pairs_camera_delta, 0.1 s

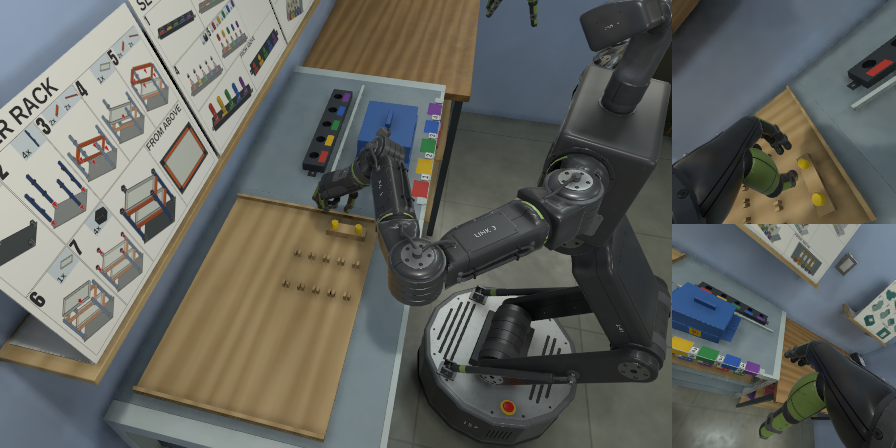R 461 -543 1292, 0 66 75, -88 -36 32, 96, tips 15 -12 123, 21 106 124, 4 106 125, -13 107 122, -28 104 102. L 2 -42 1174, 1 65 76, 97 18 -16, 31, tips 15 -24 124, 24 -69 126, 7 -70 125, -10 -41 66, -21 -40 59. Base. Camera 1778, 0 -66 -75

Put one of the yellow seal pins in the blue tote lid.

R: position x=+0 y=+0 z=+0 rotation rx=+0.1 ry=+0.0 rz=+0.0 | L: position x=-1 y=+11 z=+12 rotation rx=+0.1 ry=-0.2 rz=+0.1 grip=+1 thumb thumb_x=+0 thumb_y=+0 thumb_z=+0 index index_x=+0 index_y=-1 index_z=+0 middle middle_x=+0 middle_y=+0 middle_z=+0 ring ring_x=+0 ring_y=+0 ring_z=+0 little little_x=+0 little_y=+0 little_z=+0 | base forward=+0 left=+0 turn_left=+0.0
